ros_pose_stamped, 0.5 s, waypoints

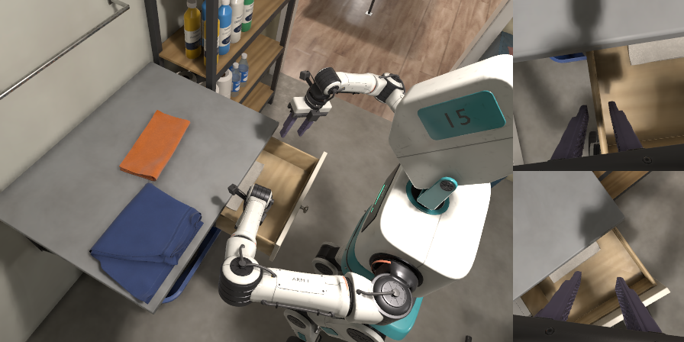R 477 -200 282, 19 7 -98, -62 -77 -18, 60. L 447 120 87, 9 1 -100, 8 -100 0, 36. Base. Camera 262 584 1201, 21 -52 -83, -84 -53 12
right_pose: {position: {x: 0.4774, y: -0.1999, z: 0.2823}, orientation: {x: -0.936, y: 0.335, z: -0.080, w: 0.066}}
right_gripper: {position: 0.0598}
left_pose: {position: {x: 0.4472, y: 0.1201, z: 0.0865}, orientation: {x: -0.998, y: -0.042, z: -0.045, w: 0.002}}
left_gripper: {position: 0.0359}
base: {forward: 0.0000, left: 0.0000, turn_left: 0.000}

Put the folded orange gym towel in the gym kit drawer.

right_pose: {position: {x: 0.4774, y: -0.1996, z: 0.2825}, orientation: {x: -0.936, y: 0.335, z: -0.080, w: 0.066}}
left_pose: {position: {x: 0.4481, y: 0.1252, z: 0.1308}, orientation: {x: -0.994, y: -0.092, z: -0.062, w: 0.001}}
left_gripper: {position: 0.0389}
